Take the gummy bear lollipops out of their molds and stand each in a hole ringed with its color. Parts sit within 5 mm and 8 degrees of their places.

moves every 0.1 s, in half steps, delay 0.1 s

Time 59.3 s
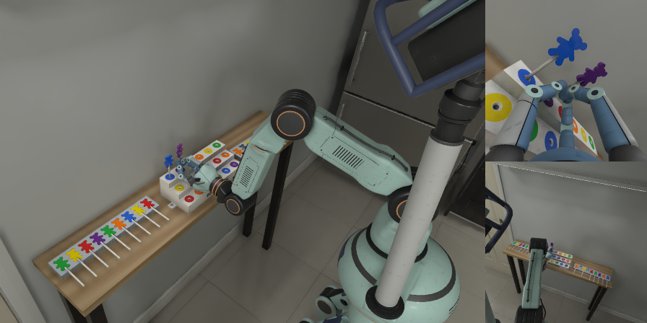C540 R461696481420495560555453569001t500493646i493499633m492508646e538617441

hold
hold
hold
Rt500490500m493504500
Rt500492498
Rt500492498m494504499
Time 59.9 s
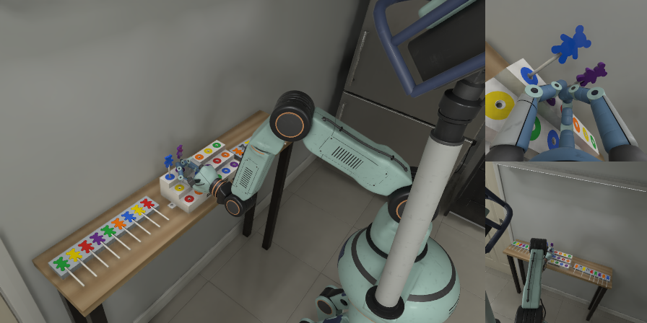C540 R461697481420495560555453569002t500492646i493499633m491508646e538618441

Rt500493501m496502500
Rt500496502m499499500
Rt500499502m500498501
hold
hold
Rm500499500
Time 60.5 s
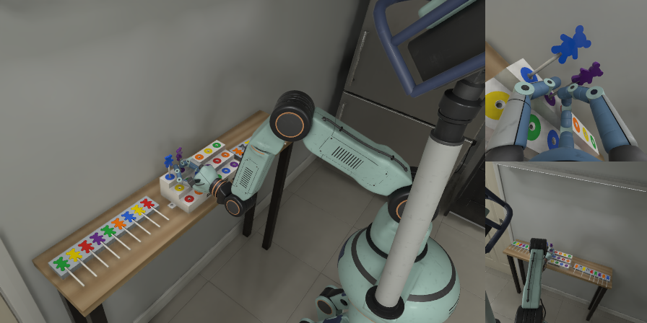C540 R461697481420495560555453569012t500482647i494497634m485509647e538618441

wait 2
R506498494497500495500
R514496489492500491500
R524490482488502484500
R533486484483502477500
R549488510480502472500
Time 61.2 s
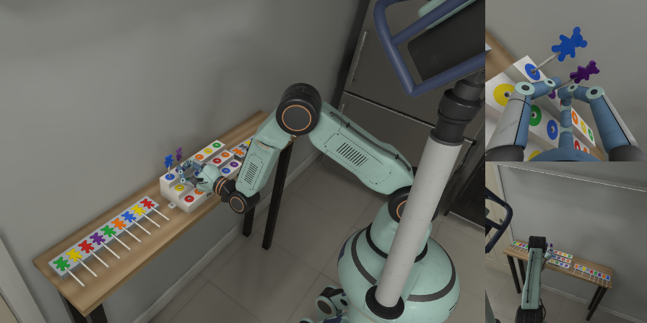C540 R465696478420506560551453572012t500482647i494497634m485509647e540611439

R568494545477504467500
R582500574476508465500
R589506588476510465500
R589512593473510465500
R587514594470510464500
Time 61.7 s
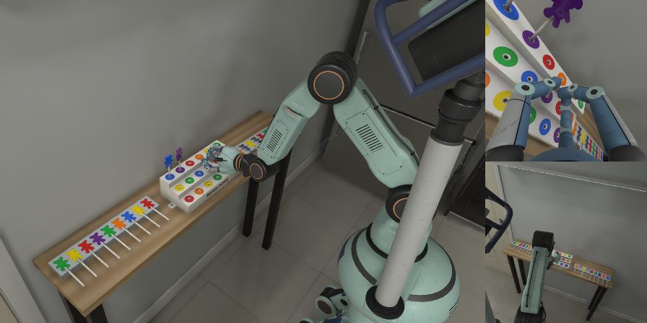C540 R487697497433545559540456580012t500482647i494497634m485509647e562589447

R589516593467510462500
R586518592466508460500
R586520592463506460500
R587524594460506459500
R589524593457504458500
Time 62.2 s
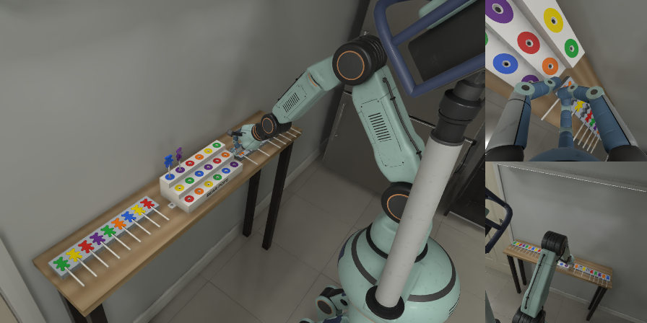C540 R511703522460582541532470590012t500482647i494497634m485509647e576585458

R590526595458502460500
R594528597461502461500
R588528591463502464500
R579528580469504470500
R567528569475504475500
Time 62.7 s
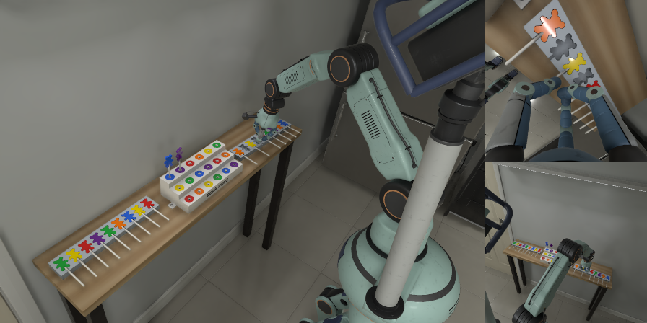C540 R536710547491599510528493596012t500482647i494497634m485509647e578600479

R545528550482502483500
R529524531489502490500
R514514515495502496500
hold
hold
